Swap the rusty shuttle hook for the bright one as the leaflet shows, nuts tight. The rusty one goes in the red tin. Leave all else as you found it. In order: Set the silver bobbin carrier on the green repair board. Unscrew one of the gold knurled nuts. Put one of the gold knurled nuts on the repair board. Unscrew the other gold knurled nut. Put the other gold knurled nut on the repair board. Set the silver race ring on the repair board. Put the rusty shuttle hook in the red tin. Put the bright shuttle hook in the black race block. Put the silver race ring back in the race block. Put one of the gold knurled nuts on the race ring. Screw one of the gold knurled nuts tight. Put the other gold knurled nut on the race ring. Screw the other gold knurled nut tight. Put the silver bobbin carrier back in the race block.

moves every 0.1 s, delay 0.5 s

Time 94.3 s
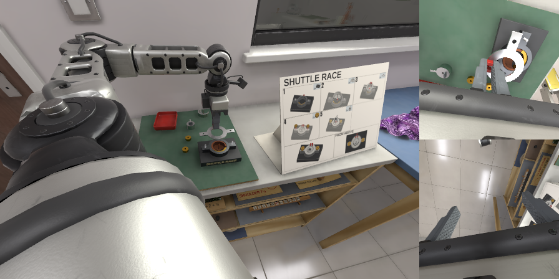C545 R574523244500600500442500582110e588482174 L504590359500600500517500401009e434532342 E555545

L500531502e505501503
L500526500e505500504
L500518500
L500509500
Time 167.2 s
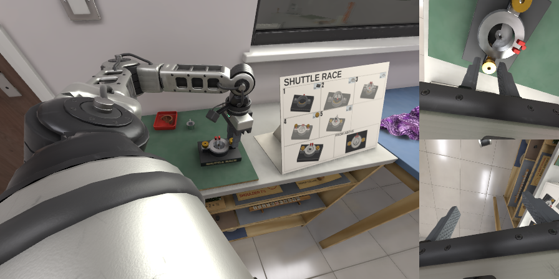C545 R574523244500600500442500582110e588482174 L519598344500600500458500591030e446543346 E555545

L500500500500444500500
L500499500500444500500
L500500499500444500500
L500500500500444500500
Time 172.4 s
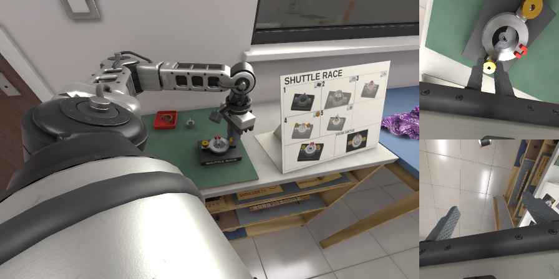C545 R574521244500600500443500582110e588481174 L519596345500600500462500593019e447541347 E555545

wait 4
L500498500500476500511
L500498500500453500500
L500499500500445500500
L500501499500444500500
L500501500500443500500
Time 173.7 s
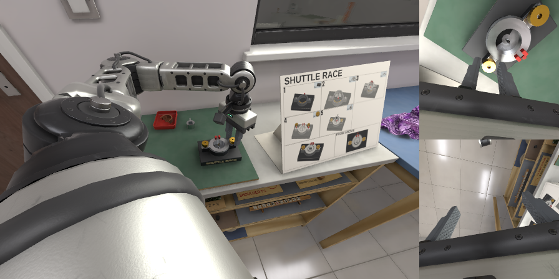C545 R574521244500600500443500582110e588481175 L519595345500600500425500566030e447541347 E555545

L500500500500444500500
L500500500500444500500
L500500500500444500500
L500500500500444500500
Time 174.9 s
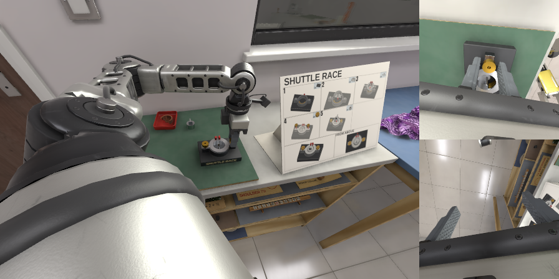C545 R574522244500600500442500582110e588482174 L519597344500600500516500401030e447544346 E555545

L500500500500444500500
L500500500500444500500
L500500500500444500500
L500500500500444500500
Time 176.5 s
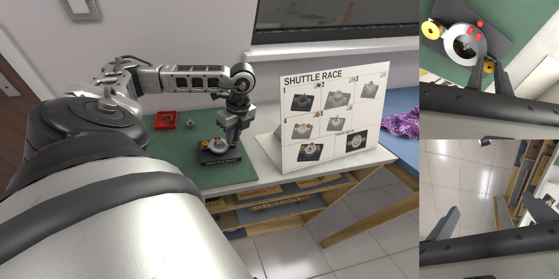C545 R574522244500600500442500582110e588482174 L519597344500600500590500544019e446544346 E555545

L500500500500556500500
L500500500500556500500
L500500500500556500500
L500500500500556500500
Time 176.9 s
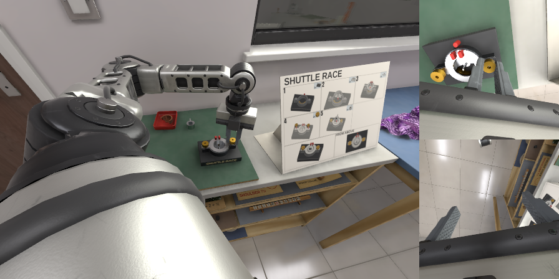C545 R574522244500600500442500582110e588482174 L519597344500600500588500452019e447544346 E555545

L500500500500556500500
L500500500500557500500
L500500500500557500500e500495501
L500500500500556500500
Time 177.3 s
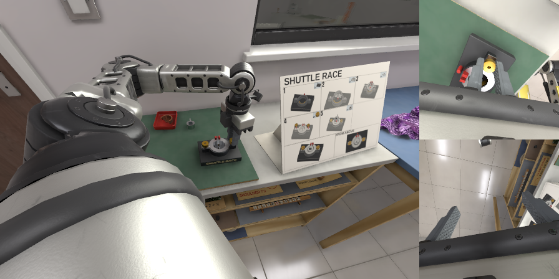C545 R574522244500600500442500582110e588482174 L519597344500600500532500405019e446544346 E555545

L500500500500556500500
L500500500500556500500
L500500500500556500500
L500500500500556500500
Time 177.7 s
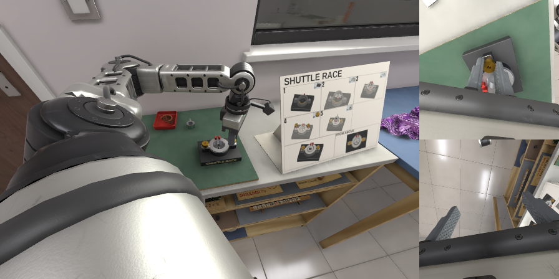C545 R574522244500600500442500582110e588482174 L519597344500600500450500414019e446544346 E555545

L500500500501556500500
L500500500501557500500
L500500500500557500500
L500500500500556501500
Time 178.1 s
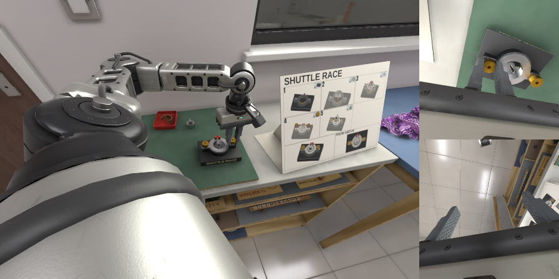C545 R574521244500600500443500582110e588481174 L519596345500600500402500481019e447541347 E555545

L500500500500552501500
L500500500500533500500
L500500500500512500500
hold
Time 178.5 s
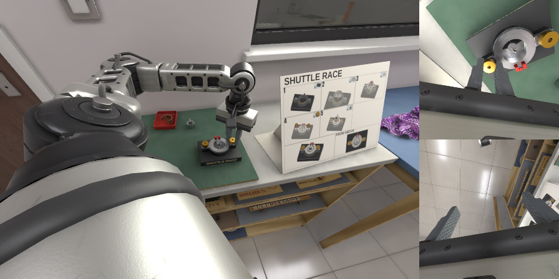C545 R574522244500600500442500582110e588482174 L519597344500600500428500569019e446542346 E555545

hold
hold
hold
hold
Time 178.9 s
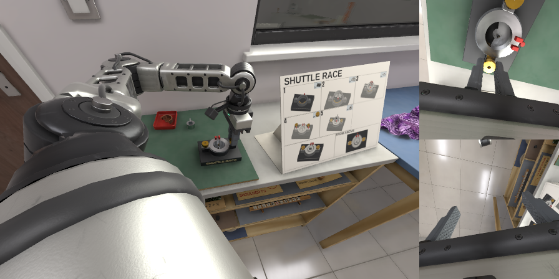C545 R574522244500600500442500582110e588482174 L519597344500600500479500598019e447542346 E555545

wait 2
L500501500500476500511
L500501500500453500500
L500500500500445500500
L500500500500444500500e499498500
L500500500500444500500
L500500500500444500500
L500500500500443500500
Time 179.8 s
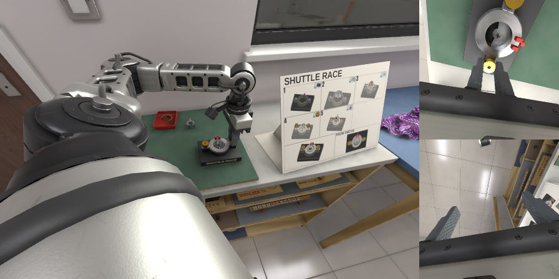C545 R574522244500600500442500582110e588482174 L519597344500600500457500590030e447543346 E555545

L500500500500443500500
L500500500500444500500
L500500500500444500500
L500500500501444500500
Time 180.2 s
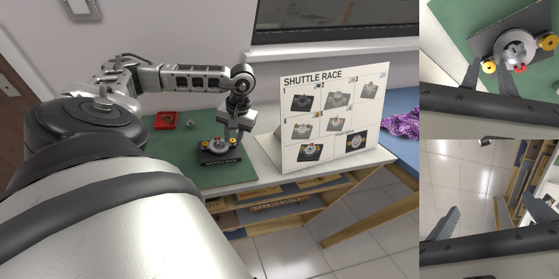C545 R574523244500600500442500582110e588482174 L519597344500600500408500538030e447543346 E555545

L500500500501444500500
L500500500500444500500
L500500500500444499500e498498500
L500500500500444500500
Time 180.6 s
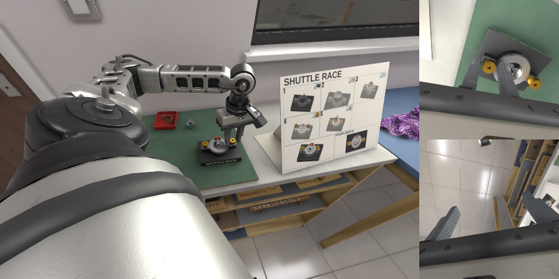C545 R574523244500600500442500582110e588482174 L519597344500600500410500456030e447543346 E555545

L500500500500444500500
L500500500500444500500
L500500500500444500500
L500500500500444500500
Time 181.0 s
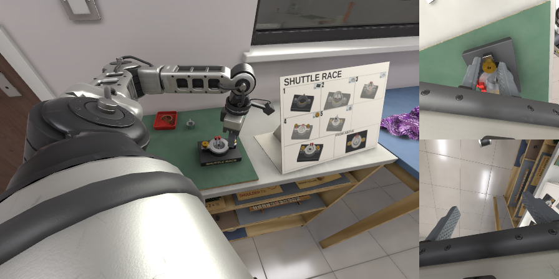C545 R574523244500600500442500582110e588482174 L519597344500600500474500403030e447544346 E555545

L500500500500444500500
L500500500501444500500
L500500500501444500500e499499500
L500500499500444500500
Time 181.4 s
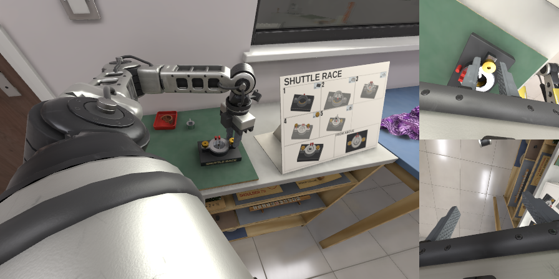C545 R574522244500600500442500582110e588482174 L519597344500600500564500423030e447544346 E555545

L500500500500444500500
L500500500500444500500
L500500500500447500470
L500500500500467500500
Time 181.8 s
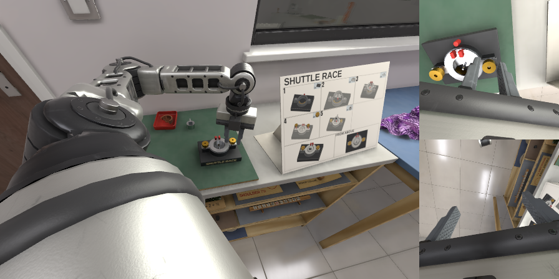C545 R574522244500600500442500582110e588482174 L519597344500600500599500486030e447545346 E555545

L500500500500488500500
hold
hold
L500500500500500500500
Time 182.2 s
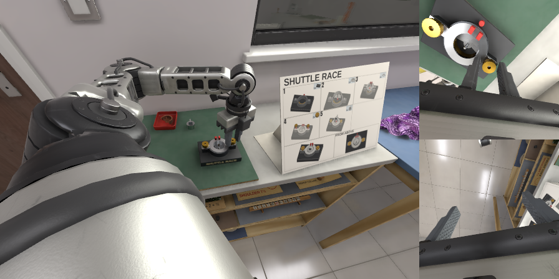C545 R574523244500600500442500582110e588482174 L519598344500600500576500565030e447545346 E555545

hold
hold
L500500500500523500500
L500500500500547500500
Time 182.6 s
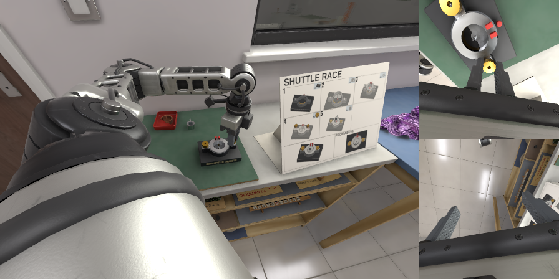C545 R574523244500600500442500582110e588482174 L519598344500600500553500585020e447546346 E555545

L500500500500556500500
L500500500500554500500
L500500500500540500500e500496501
L500500500500526500500
L500500500500520500500
L500500500500519500500
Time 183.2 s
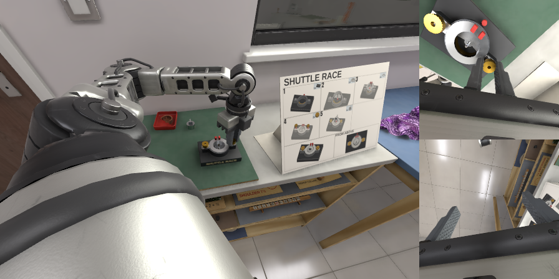C545 R574523244500600500442500582110e588482174 L519598344500600500590500544020e447545346 E555545

L500500500500519500500
L500500500500521500500
L500500500500499500500
hold
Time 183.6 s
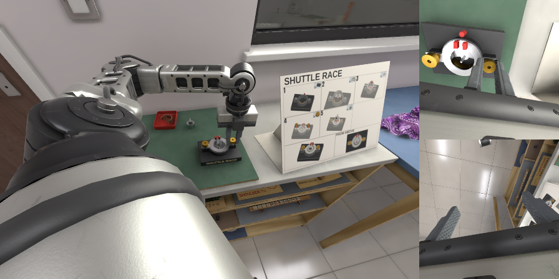C545 R574521244500600500443500582110e588481174 L519596344500600500600500501020e447543347 E555545

hold
hold
hold
L500500500500524500500
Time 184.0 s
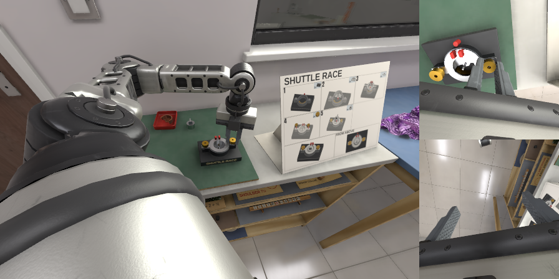C545 R574522244500600500442500582110e588482174 L519597344500600500597500475020e446544346 E555545

L500500500500548500500
L500500500500557500500
L500500500500558500500
L500500500500558500500
L500500500500557501500
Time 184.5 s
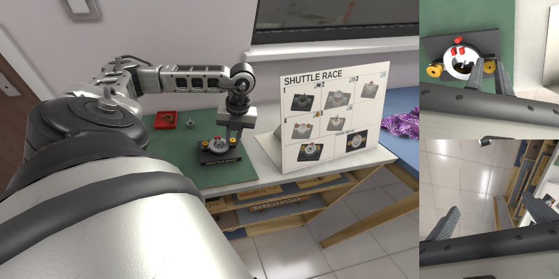C545 R574522244500600500442500582110e588482174 L519597344500600500598500479020e446544346 E555545

L500500500501557501500
L500500500501558500500
L500500500500558500500
L500500500500558500500
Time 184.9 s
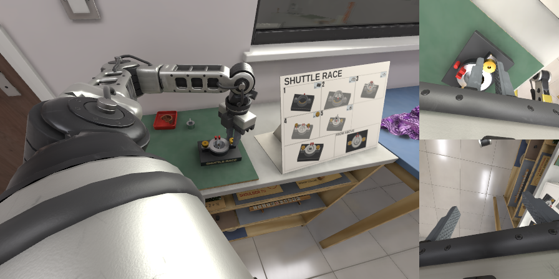C545 R574522244500600500442500582110e588482174 L519597344501600500549500413020e446544346 E555545

L500500500500558500500
L500500499500557500500e501495501
L500500499500557500500
L500500499500558500500
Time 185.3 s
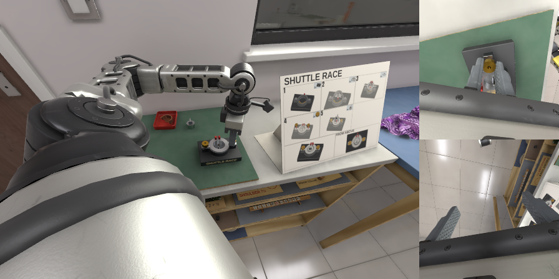C545 R574522244500600500442500582110e588482174 L519597344500600500455500411020e446544346 E555545

L500500499500558501500
L500500499500558501500
L500500500500559500500
L500500500500477500500
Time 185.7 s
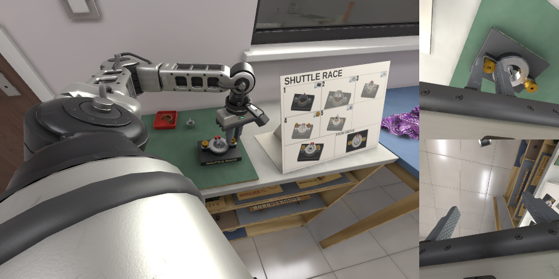C545 R574521244500600500443500582110e588481174 L519596345500600501406501466020e447541347 E555545

L500500500500452500500
L500500500500467500500
hold
hold
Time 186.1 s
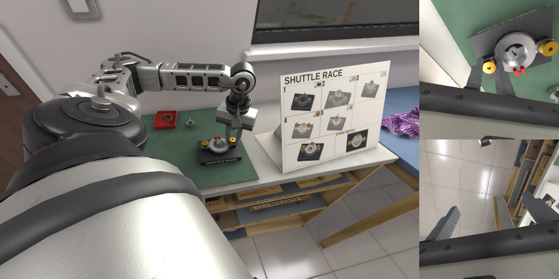C545 R574521244500600500443500582110e588481175 L519596344500600500413500550021e447541347 E555545

L500500500500521500500
L500500500500543500500
L500500500500551500500
L500500500500552500500
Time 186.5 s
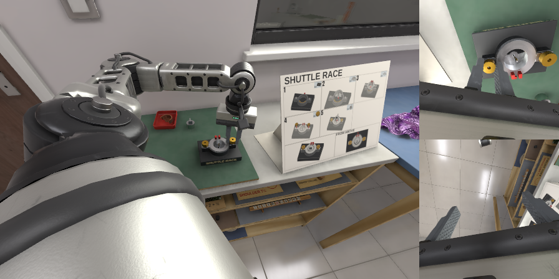C545 R574521244500600500443500582110e588481174 L519596344500600500402500521019e447541347 E555545

L500500500500552500500
L500500500500549500500
L500500500500532500500
hold
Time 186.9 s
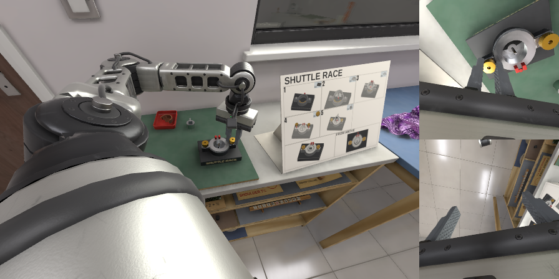C545 R574521244500600500443500582110e588481174 L519596344500600500419500558019e447541347 E555545

hold
L500500500501501500500
hold
hold
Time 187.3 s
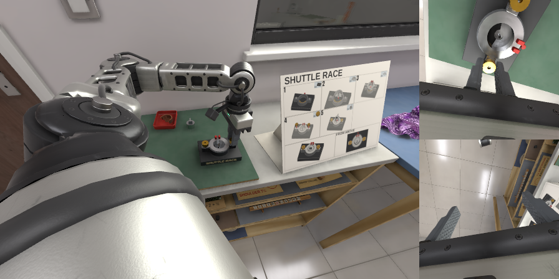C545 R574521244500600500443500582110e588481174 L519596344501600500478500598021e447541347 E555545

L500500500500500501512
L500498500
L500488500500499501500
L498479502500495500489
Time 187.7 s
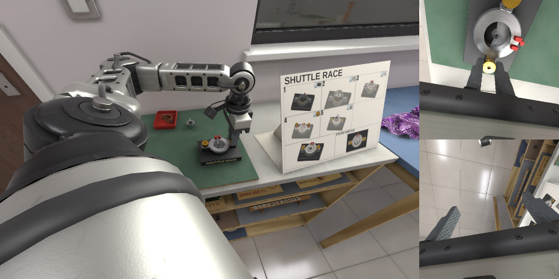C545 R574521244500600500443500582110e588481174 L519596344501600500480500598020e447541347 E555545

L491483508500478500500
L482492514500461500500
L479497518500452500500
L478499518500450500500
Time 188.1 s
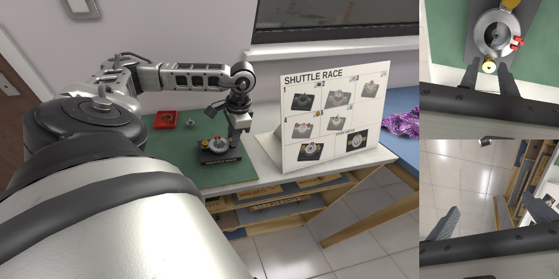C545 R574521244500600500443500582110e588481174 L519595344500600500480500598032e447541347 E555545

L478500518500450500500
L478500519500450500500
L478500518500450500500
L479500518501450500500
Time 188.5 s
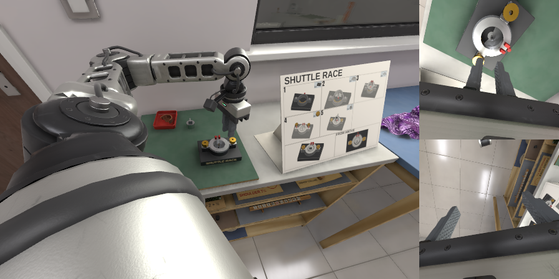C545 R574521244500600500443500582110e588481174 L514589349500600500443500582021e443538346 E555545

L479500518501451500500
L478500518500451500500
L478500518500450500500
L478500518500450500500
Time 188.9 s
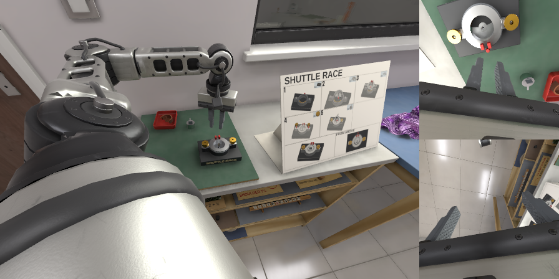C545 R574521244500600500443500582110e588481174 L503589358500600500401500510021e433532342 E555545

L478500518500450500500e490496494
L478501518500450500500
L479504518500451500500
L480508517500454501500
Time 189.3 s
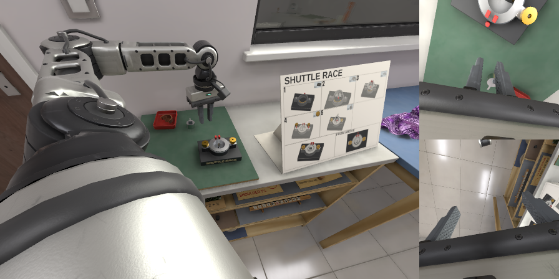C545 R574521244500600500443500582110e588481174 L495589365500600500415500447021e428529339 E555545

L486514512501468501500
L493517506501484500500
L497511502500494500500
hold
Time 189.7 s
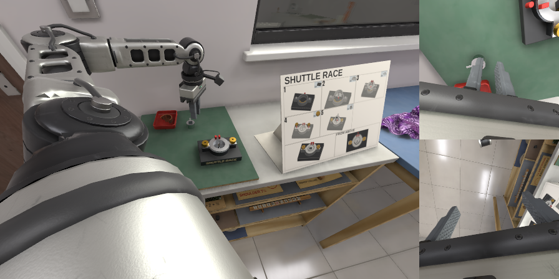C545 R574521244500600500443500582110e588481174 L484589374500600499484499401021e424526335 E555545

hold
hold
Re502494499 L501507500e502494502
L501514500
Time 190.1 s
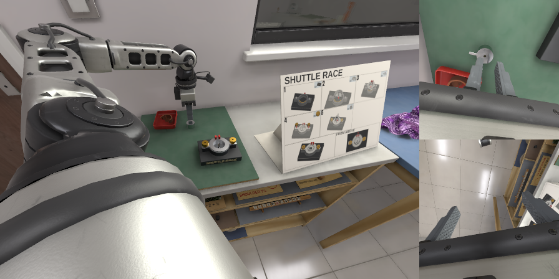C545 R574521244500600500443500582110e588481174 L480595377500600500516500401021e424525335 E555545

L501515500
L500512500
L500506500
L500502500501500500500
hold
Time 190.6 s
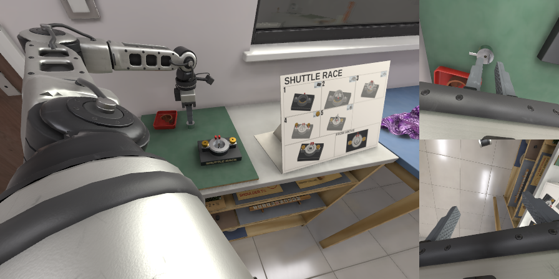C545 R574521244500600500443500582110e588480174 L480596377500600500516500401021e424525335 E555545

hold
L500500500500500500478
hold
hold
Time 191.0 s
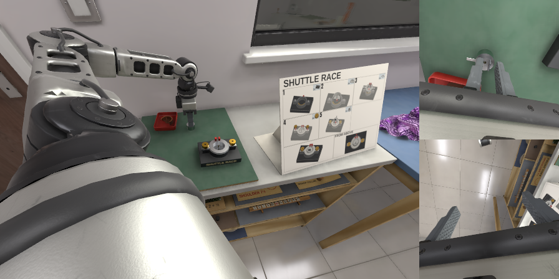C545 R574524244500600500442500582110e588483174 L480604377500600500516500401021e425528336 E555545

hold
L500498500
L500490500
L500480500
